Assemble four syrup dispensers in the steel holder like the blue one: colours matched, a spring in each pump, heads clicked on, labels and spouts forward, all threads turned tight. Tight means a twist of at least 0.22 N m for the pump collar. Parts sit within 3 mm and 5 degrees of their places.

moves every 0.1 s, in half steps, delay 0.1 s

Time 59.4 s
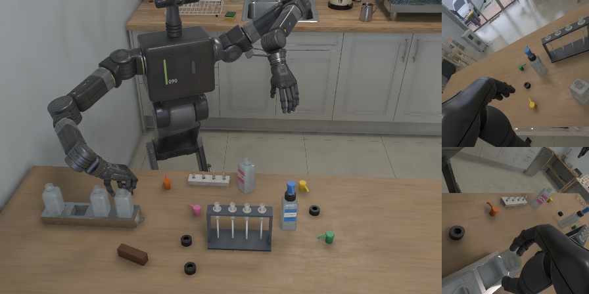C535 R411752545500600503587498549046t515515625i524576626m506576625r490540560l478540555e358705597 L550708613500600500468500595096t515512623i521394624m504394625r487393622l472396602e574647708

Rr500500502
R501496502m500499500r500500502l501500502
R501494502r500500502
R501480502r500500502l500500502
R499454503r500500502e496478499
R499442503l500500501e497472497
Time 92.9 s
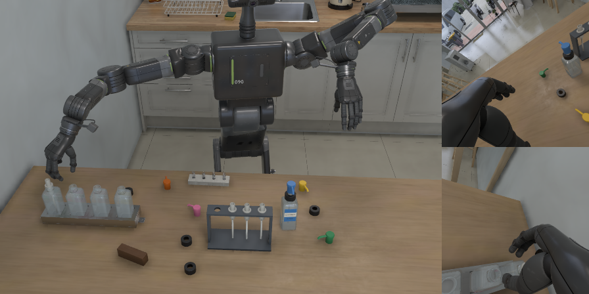C535 R373733545501600499436500423035t515521625i524572626m507572625r490540566l479539560e393697642 L600708584500600500493500600096t515512623i521394624m504394625r487393622l472396602e648647669

R627498475
R627498475502496499500
R625500474e525506453
R625500474500496500500
R625500476
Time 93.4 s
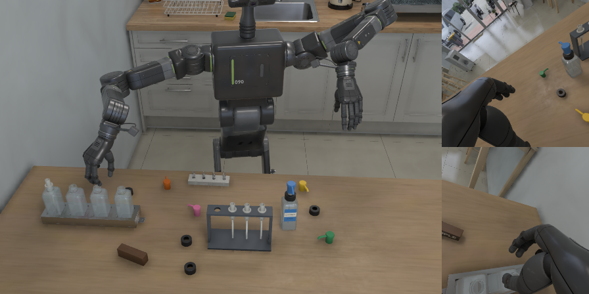C535 R403734539500600499438500421035t515521625i524572626m507572625r490540566l479539560e397699634 L600708584500600500493500600096t515512623i521394624m504394625r487393622l472396602e648647669

R625500476500498500500
R625498476502496499500
R623498476e554504438
R625498476500496500500
R625500476
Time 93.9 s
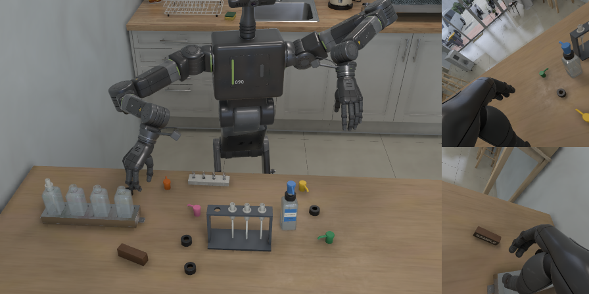C535 R436734532500600500440500420035t515521625i524572626m507572625r490540566l479539560e409701618 L600708584500600500493500600096t515512623i521394624m504394625r487393622l472396602e648647669

R625500476500496500500
R623498476
R623498476500496500500e588496444
R623500476e594492449
R623498476500496500500e601492455
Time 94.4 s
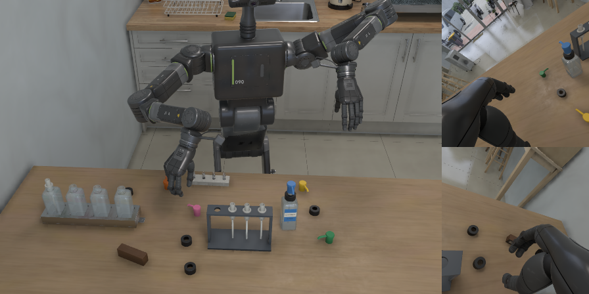C535 R470734525500600500443500418035t515521625i524572626m507572625r490540566l479539560e430702602 L600708583500600500493500600096t515512623i521394624m504394625r487393622l472396602e648647669

R620500478e603490462
R610500481
R586504486498498501500
R560512489
R534524494499498498500
